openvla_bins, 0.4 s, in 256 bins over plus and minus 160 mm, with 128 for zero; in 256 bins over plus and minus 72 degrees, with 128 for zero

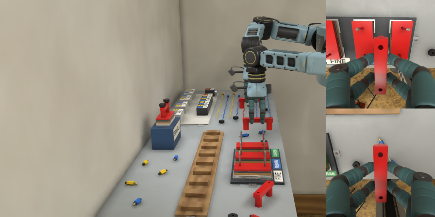R 362 -40 1874, 6 97 24, 18 -25 95, 14, tips 19 -15 130, 19 15 131, -19 15 131, -19 -15 131. L 329 36 1605, 6 97 24, 19 -25 95, 14, tips 19 15 130, 19 -15 130, -19 -15 131, -19 15 131. Base. Camera 596, -6 -97 -24

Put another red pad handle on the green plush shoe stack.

128 128 128 128 128 128 0 128 128 128 128 128 128 128 128 128 128 128 128 128 128 128 128 128 128 0 128 128 128 128 128 127 128 128 128 128 128 128 127 206 128
